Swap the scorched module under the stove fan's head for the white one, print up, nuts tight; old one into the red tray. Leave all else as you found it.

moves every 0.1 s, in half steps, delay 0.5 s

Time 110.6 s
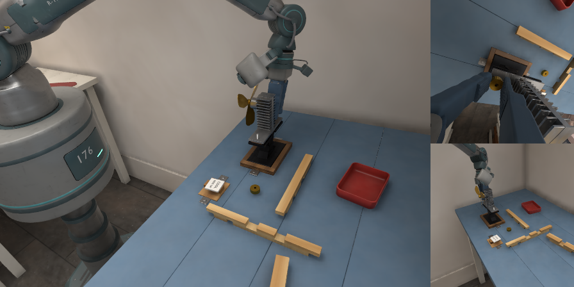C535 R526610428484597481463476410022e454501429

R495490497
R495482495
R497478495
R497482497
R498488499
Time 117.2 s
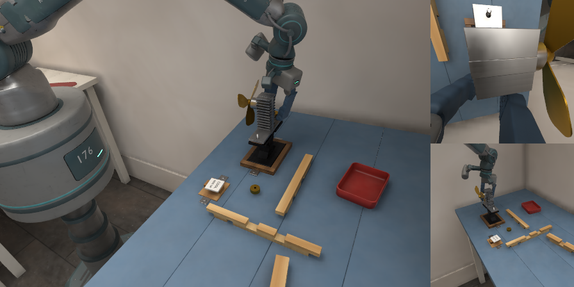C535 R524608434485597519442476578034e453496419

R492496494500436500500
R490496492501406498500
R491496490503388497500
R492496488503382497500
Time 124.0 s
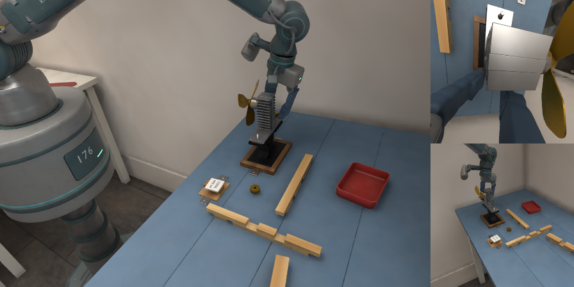C535 R524608434483597517432476570034e453496420

R495498497502468499500
R492498494500434500500
R489498491501406498500
R491498488503388497500
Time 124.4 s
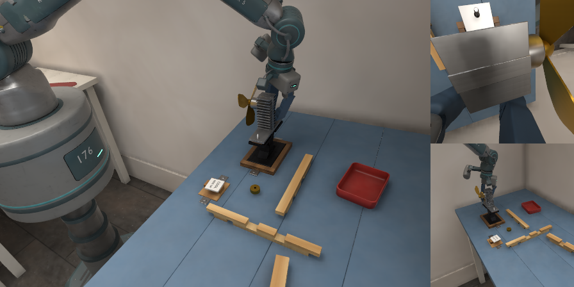C535 R525609434488597521451476584023e452496419

R491498488503382497500
R494498487504380499500
R496498486504380501500
R499498488504380501500
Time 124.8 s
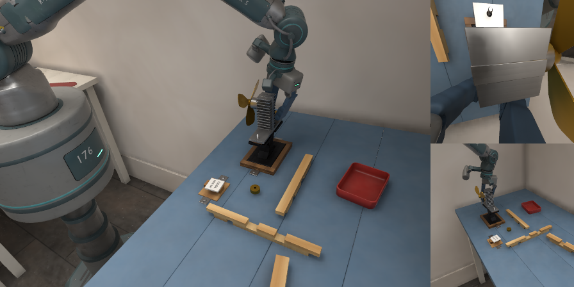C535 R524609433483597518433476570022e453498419

R501498487505380503500
R501498489503382503500
R502498493501396502500
R501498496500416500512
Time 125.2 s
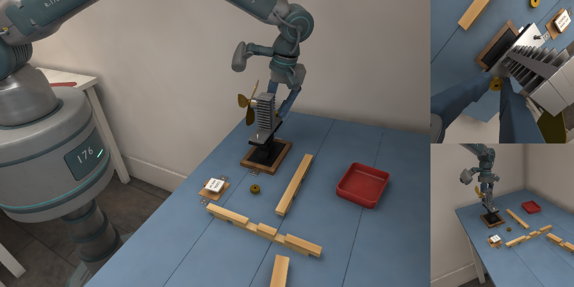C535 R524609431476597502403476496022e455502423

R499498496500450500500
hold
R498498499500496500500
R498498499500502500500
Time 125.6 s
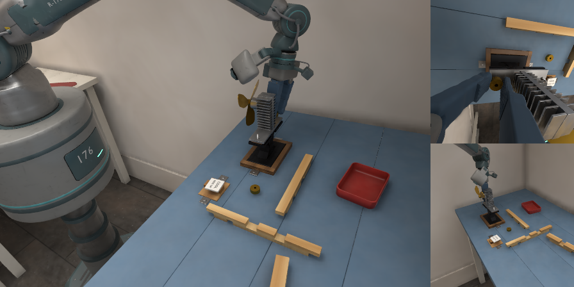C535 R525609428480597485441476423022e454501428

R495492497500516500500
R491486498500536500500
R488482501502568499500
R487484506500596500500
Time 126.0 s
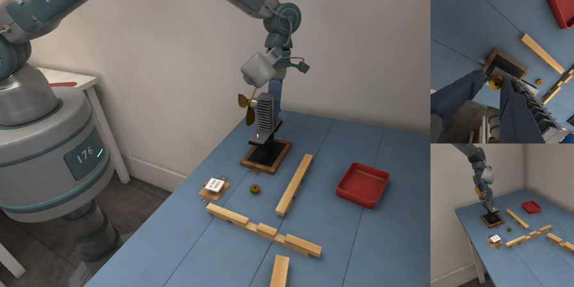C535 R526609428487597478476476406034e453498430

R488490508499608498500
R491494511498612499500
R493494512498612499500
R495496514496612501500
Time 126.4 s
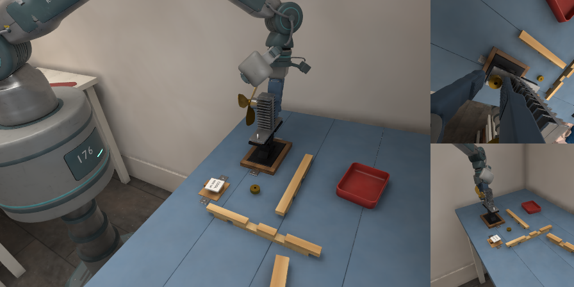C535 R525608428485597480464476410034e453498429

R497498513496612501500
R501498512496610501500
R503500512498610501500
R505506509500608500500
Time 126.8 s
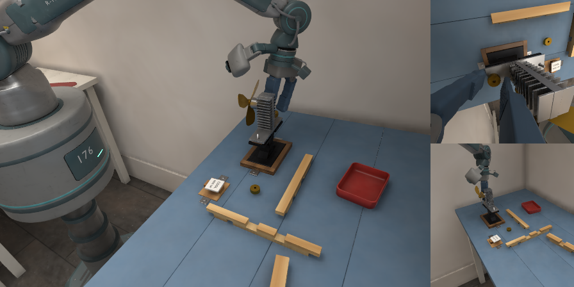C535 R523606430476597494412476459034e454500425

R505510505500582500500
R504510501500552500475
R502508499502524499500
hold
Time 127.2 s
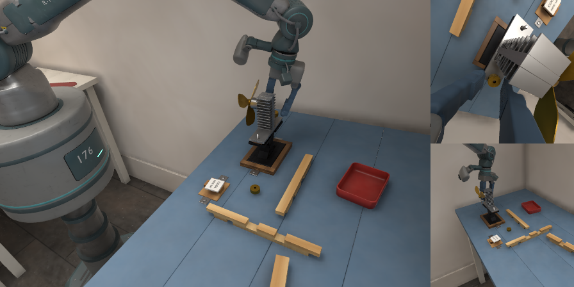C535 R523607433478597510410476537034e454499421

hold
R497496497500500500500
hold
R496496499500494500500
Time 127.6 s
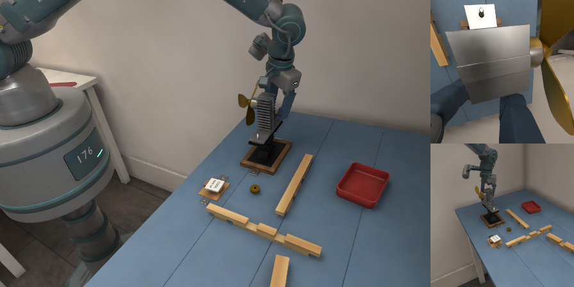C535 R525609434487597520448476582034e452496419

R493496496500468500500
R490496494500436500500
R489498491499406498500
R489498489501388498500
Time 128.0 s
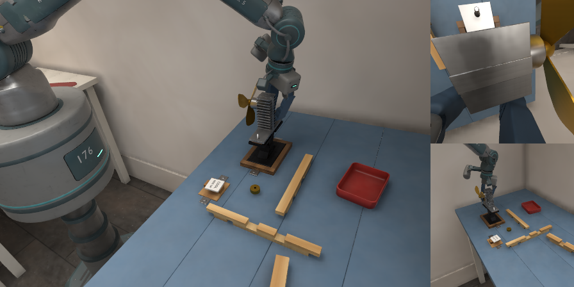C535 R525609434488597521451476584022e452496418

R492498488503382497500
R494498487506382498500
R496498486506382500500
R499498488504380501500
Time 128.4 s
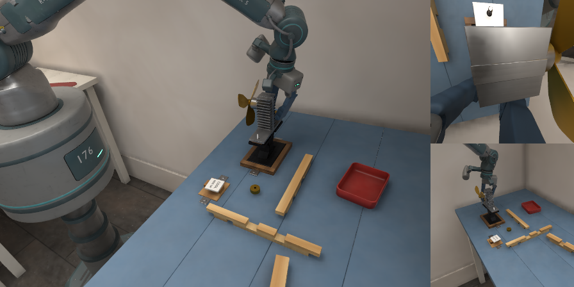C535 R525609433483597518433476570022e453498419

R501498487505380503500
R503498489503384503500
R504498493501396502500
R503498495499416498500
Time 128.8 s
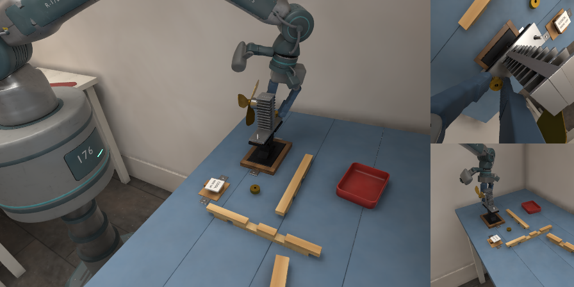C535 R524609431476597502403476496022e455502423

R499494498499452498500
R496490499500482500500
R496492499
hold
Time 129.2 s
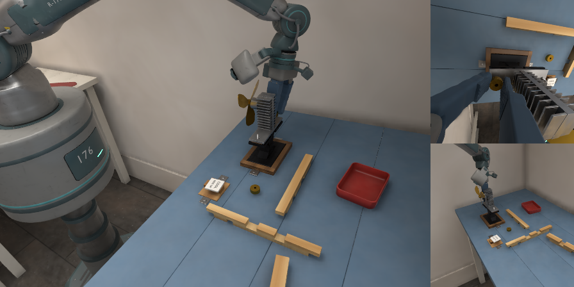C535 R525609428480597485441476423022e454501428

hold
hold
R496486499
R496476499
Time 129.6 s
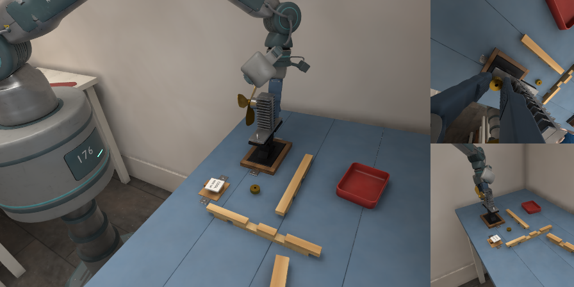C535 R526609428488597478476476406022e452497430

R496464499
R496460499
R498460499
R498468499
R498480499
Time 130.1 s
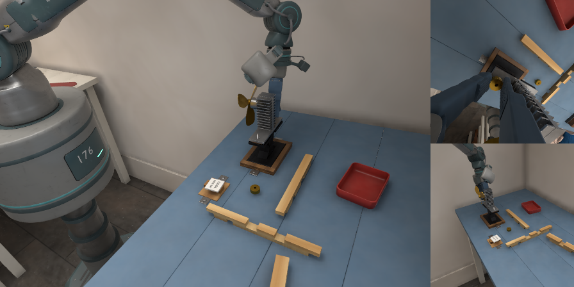C535 R526608428487597478477476406022e452497430

hold
hold
hold
R498496499
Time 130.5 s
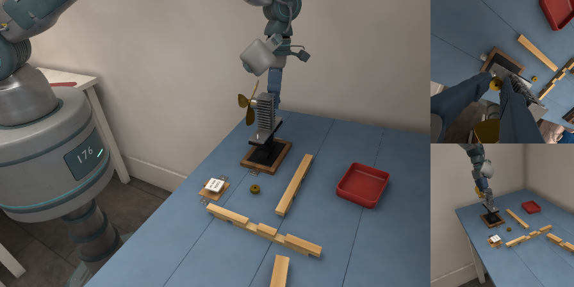C535 R526601428488597479476476406022e450493430

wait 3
R498504515
R497512536
R496524563499500498500
R492534579501502498500
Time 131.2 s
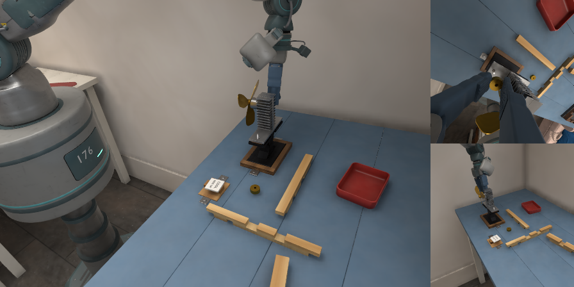C535 R526598428487597479476476406022e450492429

R475550577503514497500
R456564566504528499500
R436570548502540499500
R428574534501546502500
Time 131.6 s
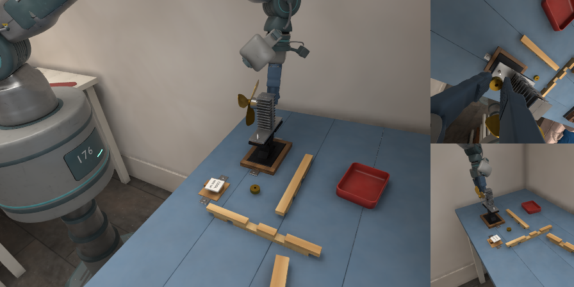C535 R526601433487597478476476406022e450493431

R436574524501544504500
R450570516501536504500
R471560508501520502500
R486546502
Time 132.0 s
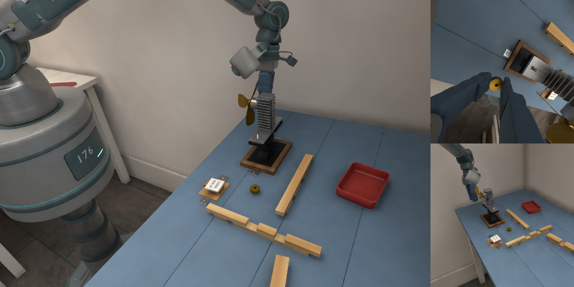C535 R520613449486597481463477410022e451498440

R496532499
R498520499
R499508498
hold
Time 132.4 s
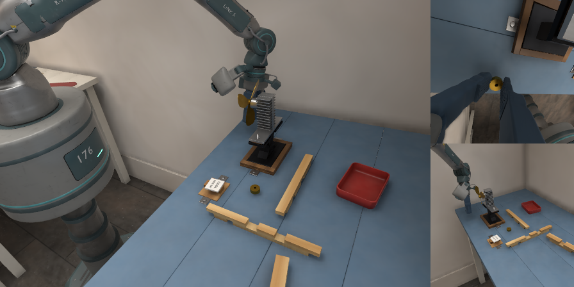C535 R508629453479597486439476425022e452503443

hold
hold
R498498499500500500512
hold
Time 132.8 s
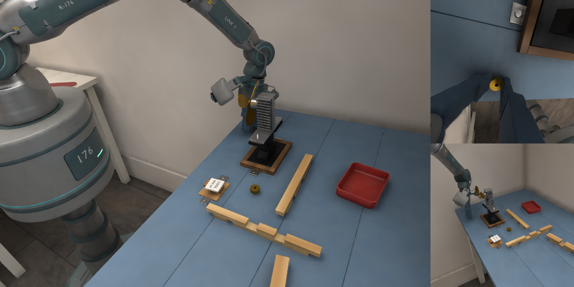C535 R507636454479597486438476425022e454508443

hold
R498498501
hold
hold
R498480499
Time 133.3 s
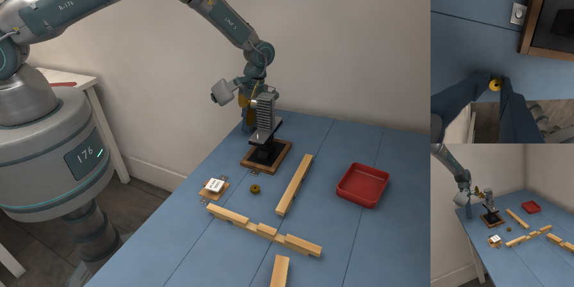C535 R508636454479597486439476425032e454509443

R497460497499502498526
R507436496496514493500
R517424493492530486500
R535420493489550476500
R547424489489566466500
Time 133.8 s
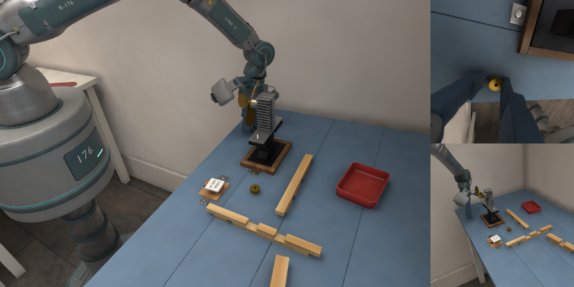C535 R508636454479597486438476425034e454508443

R555426489490574461500
R555426489494576462500
R553428488498576461500
R548430485502576460500
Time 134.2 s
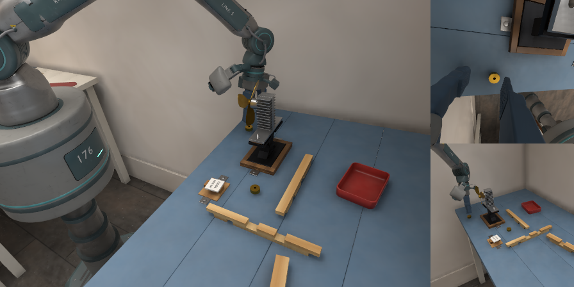C535 R510624453483597485429478433060e451499442

R541434483506576461500
R536438480510576462500
R526446474513576463500
R519450470515578465500
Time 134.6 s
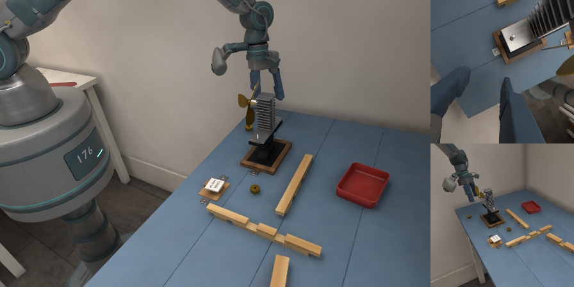C535 R521609451501598482402497479060e446489441

R510456466518578468500
R502460462521578470500
R493468458521576470500
R486472454523576471500
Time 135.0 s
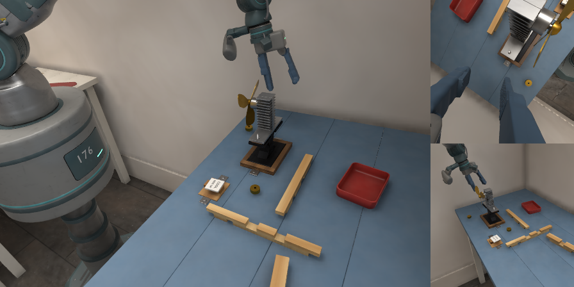C535 R530596448518596480409524534060e442481439

R478478450526578472500
R474480449528578472500
R472482450528574474500
R475482453528570474500
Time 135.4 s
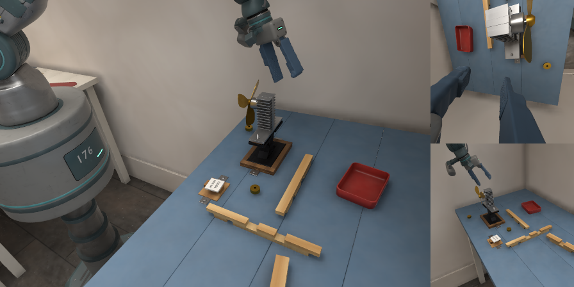C535 R533587441530593478450534580060e437474436

R479486462523556479500
R484490473517540485500
R492494486509522494500
hold
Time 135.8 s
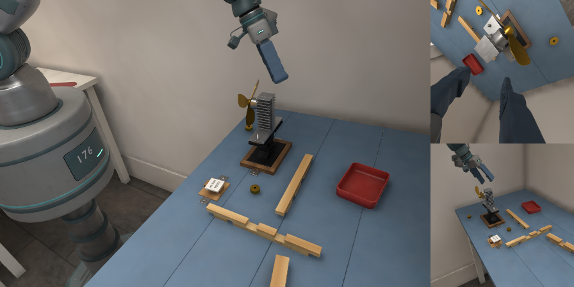C535 R530582431536590476509522597060e432467431

hold
hold
hold
R497518497500498500500
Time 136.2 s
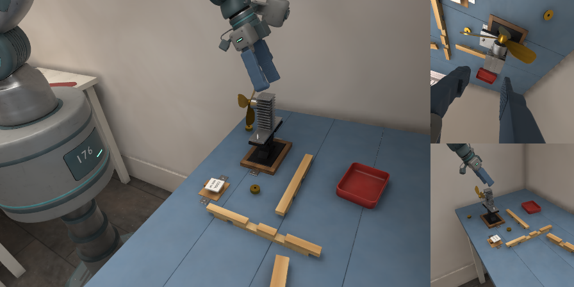C535 R526580423540588476549501587060e427462427

R497540497500496500500
R497552495
R497548495499498498500
R494542493
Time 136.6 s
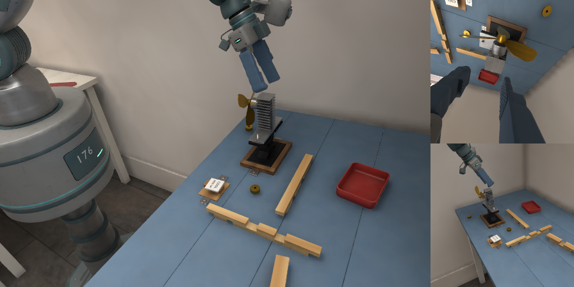C535 R526580422540588476553500585060e427462427

R494532493
R497518495
hold
hold
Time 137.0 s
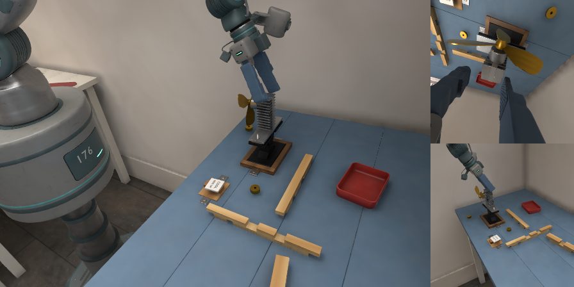C535 R526588422540588476551500586060e431465427

R496498499500500500463
hold
hold
R497496497
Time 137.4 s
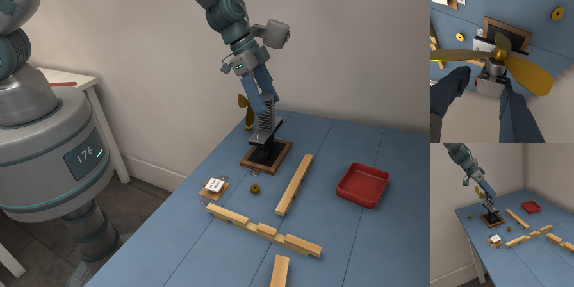C535 R526594421541588476551500586060e434468427

hold
hold
hold
hold
R498486499
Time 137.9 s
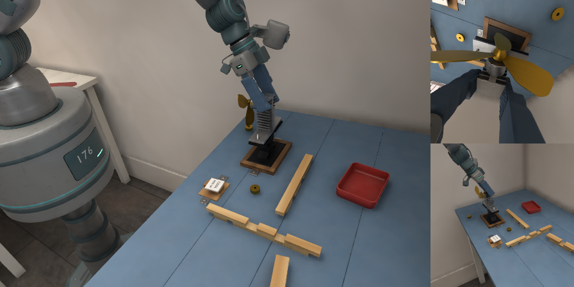C535 R525594421541588476551500586040e434469427

R498474499
R498456499
R494450493500498500500
R478456471502496501500
R458468443505494503500
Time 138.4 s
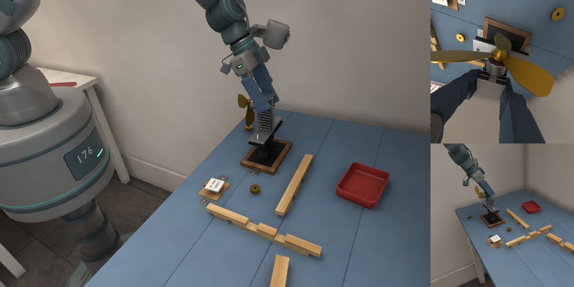C535 R525594421541588476551500586039e434469427

R443482418507494502500
R436492408507496502500
R433498406505498503500
R433500406502498501500
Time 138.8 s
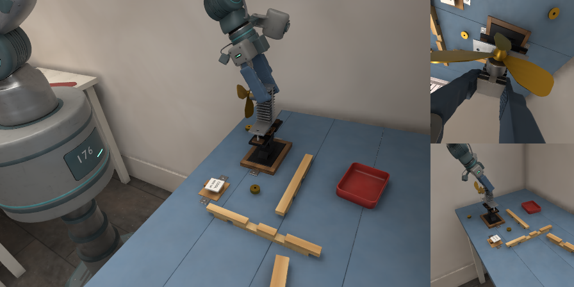C535 R525587420541588477550500587039e430465426

R435506406502498499500
R435512406501500498500
R436520408
R436526410500504500500
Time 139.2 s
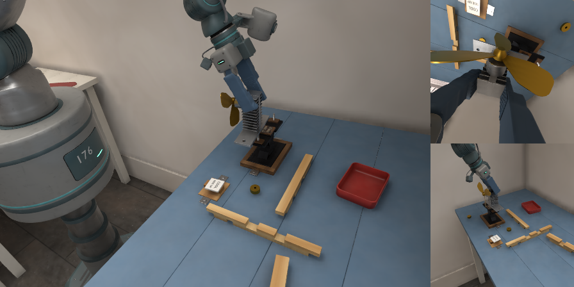C535 R513584403540590483546496588039e423457417

R438532409498504501500
R439536411498504501500
R439542411496506501500
R441544412494506500500
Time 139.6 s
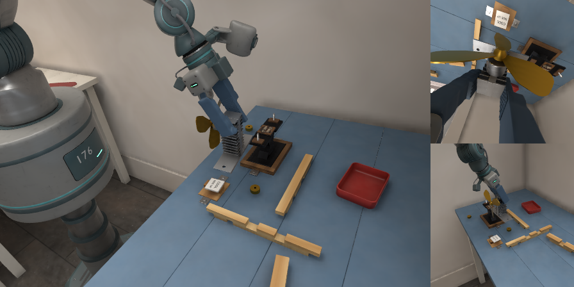C535 R500587383542590486545493589039e416454406

R441546412492506500500
R442544416490506503500
R450548431492506502500
R464552450492506502500
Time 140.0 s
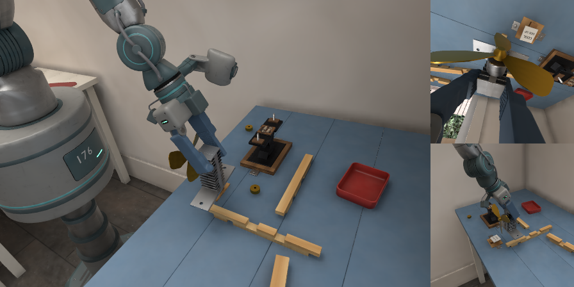C535 R487595364542589484547493588039e415455395

R480548472
R494540491
R499528502
R499520504
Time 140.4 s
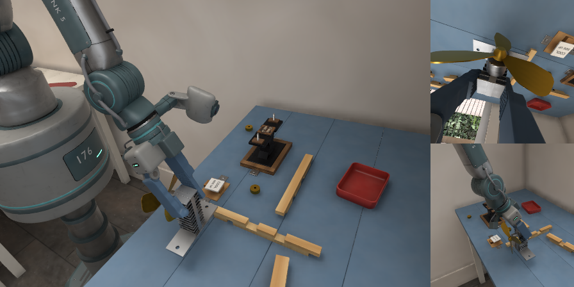C535 R475606347541589479550497586039e416461382

hold
hold
hold
R499496502
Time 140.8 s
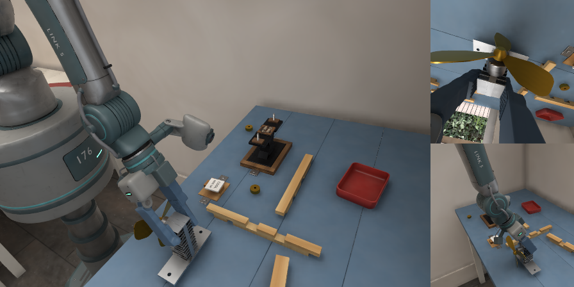C535 R472616341540588476552500585039e420468374

hold
hold
R499496504
R500496506
hold
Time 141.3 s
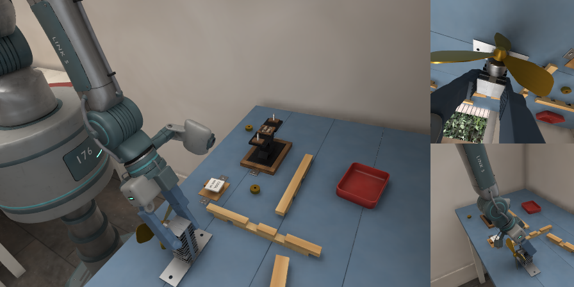C535 R472619341540588476552500585039e422471373

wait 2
R498498501500500500517
hold
R499496502
hold
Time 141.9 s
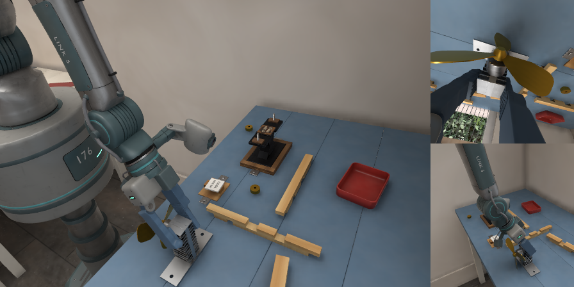C535 R472619342540588476552500585039e422471373

hold
hold
R499480504
R503458510498498501500
R509436518498494499500
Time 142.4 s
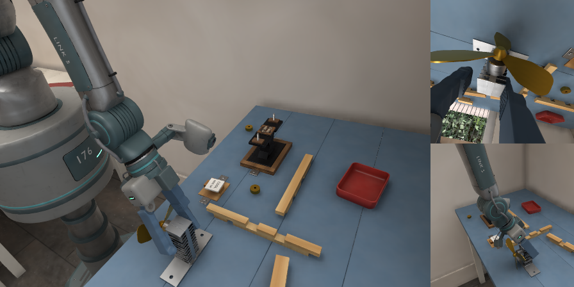C535 R472619342540588476552500585056e422471373

R515430533497486497496
R533446560497470495500
R548470584495456491500
R559484602497446488500
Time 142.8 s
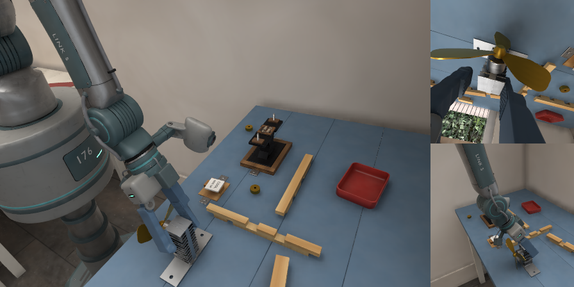C535 R472616342540588476552500585056e422470373

R561488612500444485500
R560488614504442484500
R561488616506442484500
R560488614508442483500
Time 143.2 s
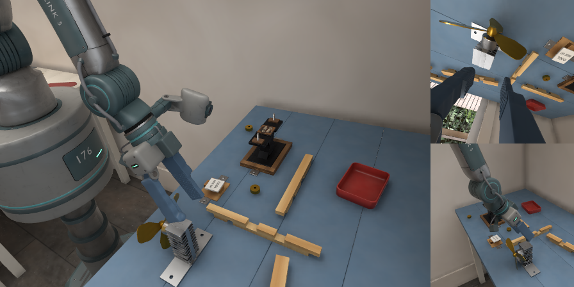C535 R477604351546586480538501592053e416461381

R557490617508440485500
R556490615509438487500
R554490616509438487500
R554492614508436490500
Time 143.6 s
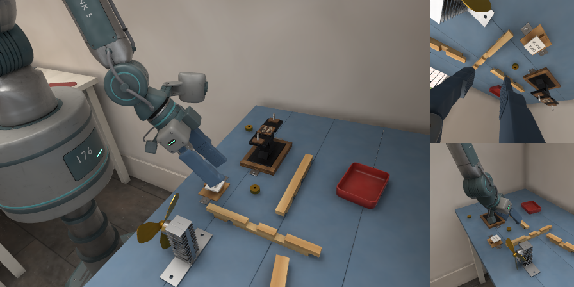C535 R490602373558581501498500600052e420461387

R551496613506434492500
R547500603502438493500
R539508589500446494500
R524520558501464496500
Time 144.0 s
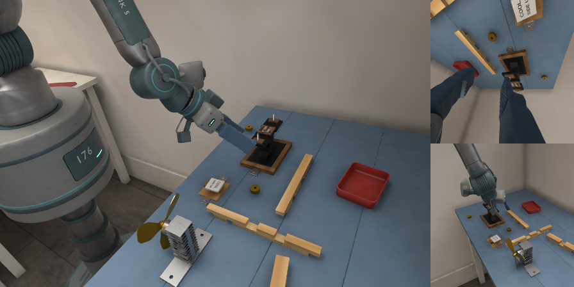C535 R503600397559575530457498590053e426465391

R509530527501484498500
R500522506
R498506501499500498500
R498498499
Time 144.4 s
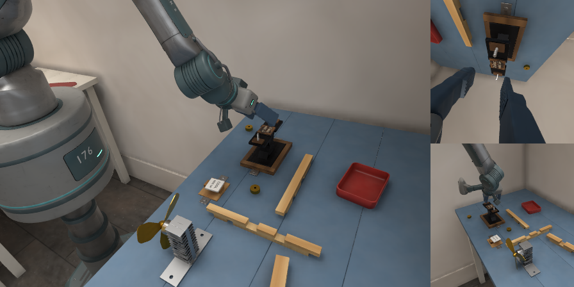C535 R514600419543571555421499562052e435473395

R498498499500500500500
hold
hold
R498496501
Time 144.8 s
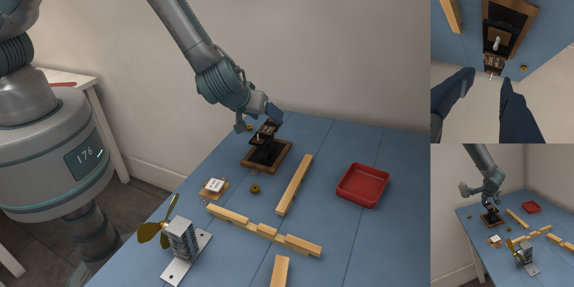C535 R516605425537571560415500552052e441480397

hold
hold
hold
hold
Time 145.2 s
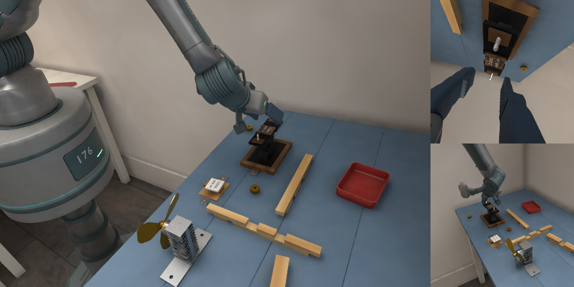C535 R516605425537571560415500552052e441480397

R498498499
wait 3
R499512498
R501526498
R503532497
R501528498500498500500
R501522498
R501516498
